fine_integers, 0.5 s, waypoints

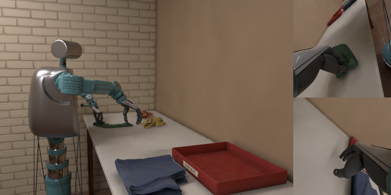R 399 -394 183, 0 0 -100, 98 -21 0, 42, tips 16 19 124, 21 75 125, 4 75 125. L 341 324 26, 3 -6 -100, -55 83 -7, 0, tips 14 -38 125, 21 -50 126, 5 -51 124. Base. Camera -40 -1695 520, 37 92 -14, 93 -37 1
39935,-39440,18343,24414,19686,6,4192,1553,1851,12398,2103,7541,12529,413,7545,12536,34091,32431,2614,-8954,29943,-1067,0,1373,-3789,12529,2139,-5020,12563,480,-5095,12415,0,0,0

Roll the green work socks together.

39937,-39468,18353,24415,19688,9,4200,1540,1864,12398,2061,7527,12478,416,7565,12542,34462,32333,5221,-9111,30557,3515,0,1840,-7227,10885,1852,-2804,11446,497,-4262,11978,-1,-8,-1
